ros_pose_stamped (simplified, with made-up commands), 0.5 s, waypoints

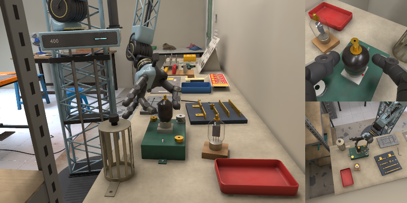R 586 367 133, 81 21 -54, 25 -97 0, 58, tips 0 -41 176, 30 125 157, 0 39 178, -30 122 159. Base. Camera 1281 264 380, -95 9 -31, 11 99 -5
pose: {position: {x: 0.5865, y: 0.3668, z: 0.1331}, orientation: {x: -0.871, y: -0.110, z: -0.475, w: 0.058}}
gripper: {position: 0.0576}
thumb: {thumb_x: 0.0000, thumb_y: -0.0414, thumb_z: 0.1758}
index: {index_x: 0.0303, index_y: 0.1246, index_z: 0.1571}
middle: {middle_x: 0.0000, middle_y: 0.0394, middle_z: 0.1776}
ring: {ring_x: -0.0303, ring_y: 0.1221, ring_z: 0.1594}
base: {forward: 0.0000, left: 0.0000, turn_left: 0.000}

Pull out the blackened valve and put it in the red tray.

pose: {position: {x: 0.5866, y: 0.3670, z: 0.1326}, orientation: {x: -0.871, y: -0.111, z: -0.474, w: 0.058}}
gripper: {position: 0.0433}
thumb: {thumb_x: 0.0000, thumb_y: -0.0331, thumb_z: 0.1758}
index: {index_x: 0.0303, index_y: 0.1254, index_z: 0.1571}
middle: {middle_x: 0.0000, middle_y: 0.0323, middle_z: 0.1776}
ring: {ring_x: -0.0303, ring_y: 0.1250, ring_z: 0.1566}
base: {forward: 0.0001, left: 0.0000, turn_left: 0.000}
